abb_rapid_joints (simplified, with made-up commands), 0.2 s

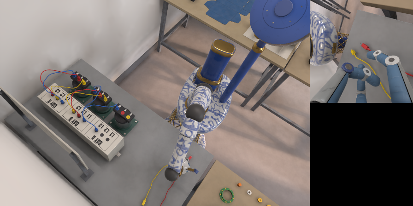R joints 1 48 4 82 13 89 19, 448 73 99, -63 24 -74, 69 -27 -67, 33, tips 0 28 102, 20 11 147, -20 11 147. Torso joints 512. Base. Camera 919 -49 1488, -47 -13 -87, -41 91 8
MoveAbsJ [1.1,48.3,3.9,82.4,12.5,88.8,19.0], v10, fine, tool0;
g_MoveTo 33.2;
Set_thumb [0.0,28.1,102.5];
Set_index [19.9,11.0,146.9];
Set_middle [-20.2,10.9,146.7];
Set_torso [512.3];
Set_base [0.0,0.0,0.0];

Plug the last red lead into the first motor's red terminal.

MoveAbsJ [-0.2,53.1,4.7,81.6,11.2,87.7,17.1], v200, fine, tool0;
g_MoveTo 33.1;
Set_thumb [0.0,28.2,102.4];
Set_middle [-20.2,10.9,146.8];
Set_base [0.0,0.1,0.0];
